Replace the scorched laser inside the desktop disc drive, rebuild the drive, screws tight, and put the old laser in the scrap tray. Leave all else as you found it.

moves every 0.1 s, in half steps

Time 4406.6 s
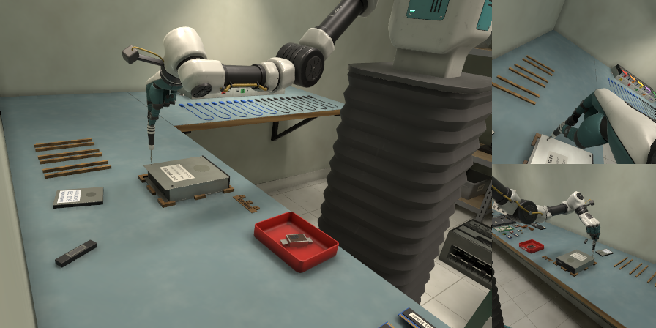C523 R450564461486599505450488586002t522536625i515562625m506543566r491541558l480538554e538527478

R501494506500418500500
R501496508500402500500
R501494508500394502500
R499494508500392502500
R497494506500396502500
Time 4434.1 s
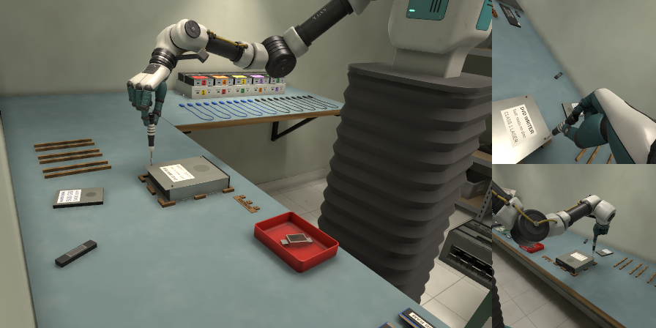C523 R447565463497599484463484408002t523538624i518563626m506545563r490543556l479538554e527527527

R504498498
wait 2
R502494500
R502492500
hold
R504494498
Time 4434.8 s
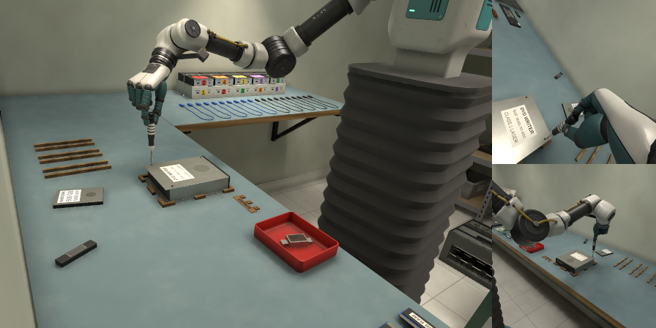C523 R447565463497599484463484408002t523537624i518563626m506545563r490543556l479538554e527527527

R504498498
R504502498
hold
R502498500
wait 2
R502494500
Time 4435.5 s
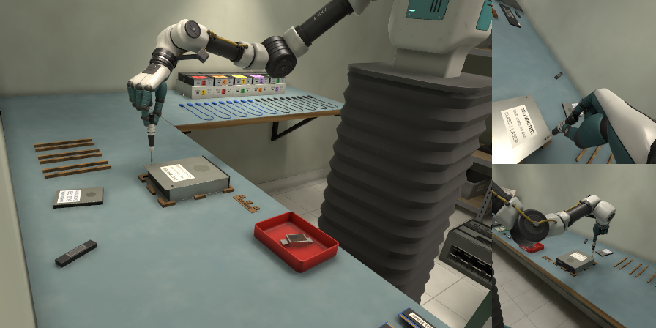C523 R447565462497599484463484408002t523538624i518563626m506545563r490543556l479538554e527528527

R504492500
hold
R502494498
R502498498
R502502500
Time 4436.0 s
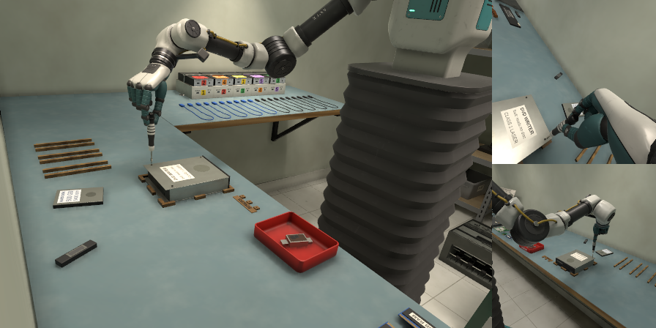C523 R447565462497599484463484408002t523537624i518563626m506545563r490543556l479538554e527527527

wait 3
R504502498
R504504498
hold
hold
R504504500500514498500
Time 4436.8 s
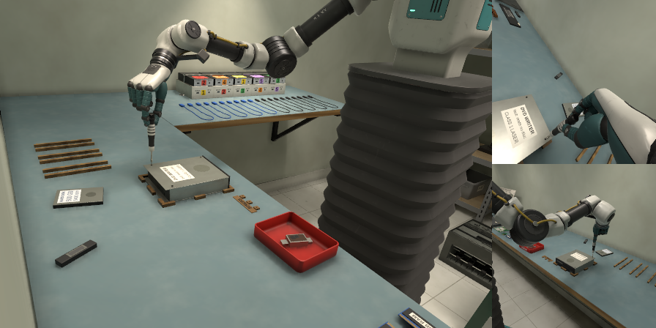C523 R447566462497599483463483408002t523538624i518563626m506545563r490543556l479538554e527528527

R504504500500526498500
R506504501502532500500
R506504499502532500500
R506504499500522500500
hold
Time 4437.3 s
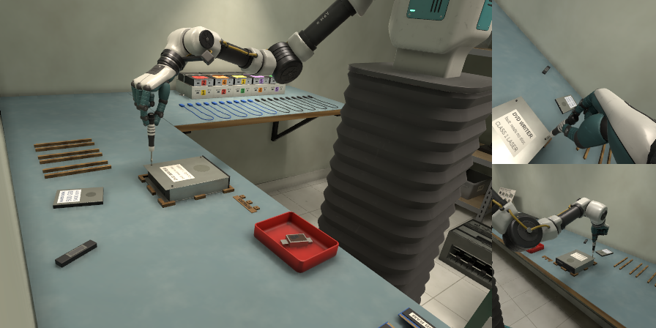C523 R447566463494599484443483420002t522538624i518563626m506545563r490543556l479538554e533532528

hold
hold
R502506498
R504508498
R504510498
hold
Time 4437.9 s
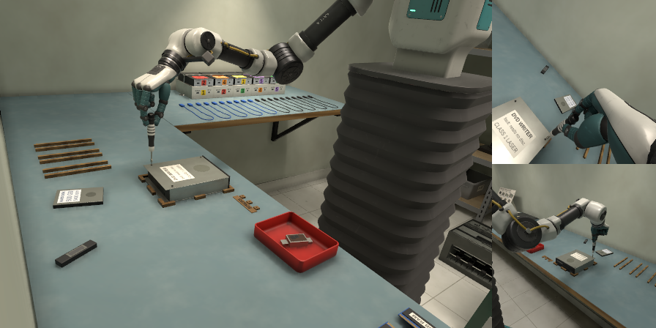C523 R447566463493598484442483420002t522538624i518563626m506545563r490543556l479538554e533532528

hold
R504508500500512498500
R504508500500526498500
R506508499502532498500
R508508499502532500500
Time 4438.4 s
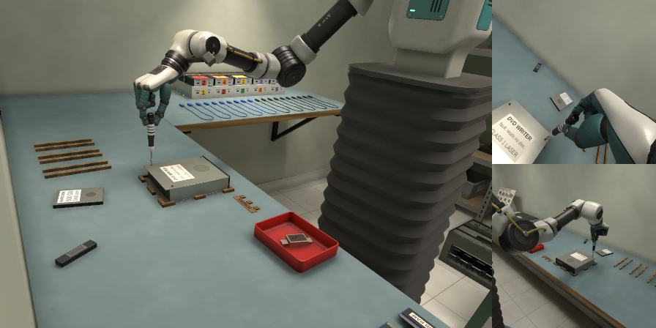C523 R447566463491599485432483429002t522538624i518564626m506545563r490543556l479538554e536534527

R506508499502532500500
R506508499500532498500
R506510499500532498500
R506508499502530500500
R504508498502520500500
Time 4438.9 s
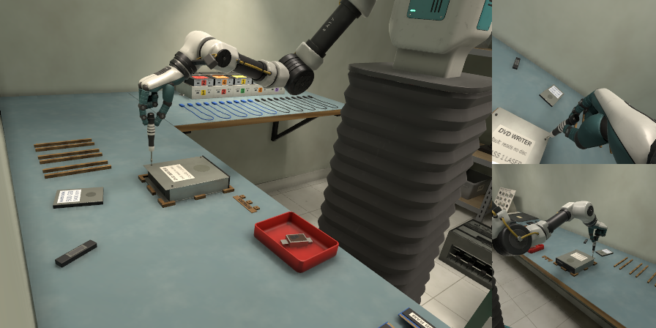C523 R448566463487598488415483450002t520538624i518564626m506545563r490543556l479538554e541539522

hold
hold
R504510498502514498500
R506512499502526498500
R508512497500532498500
